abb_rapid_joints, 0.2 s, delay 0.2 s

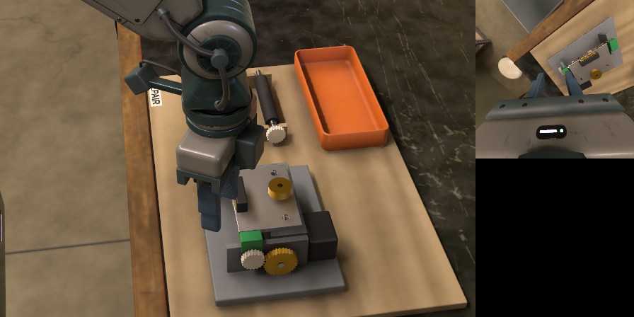R joints 6 8 -1 121 0 51 26, 439 -47 165, 0 0 -100, 55 84 0, 42. Torso joints 508. Base. Camera 326 -644 784, 16 72 -67, 97 -22 0
MoveAbsJ [6.1,7.6,-1.0,121.5,0.0,51.1,26.1], vmax, fine, tool0;
g_MoveTo 42.3;
Set_torso [507.5];
Set_base [0.0,0.0,0.0];

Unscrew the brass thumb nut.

MoveAbsJ [-1.0,11.3,-4.3,116.3,0.9,52.3,74.8], vmax, fine, tool0;
Set_base [0.1,0.0,0.0];
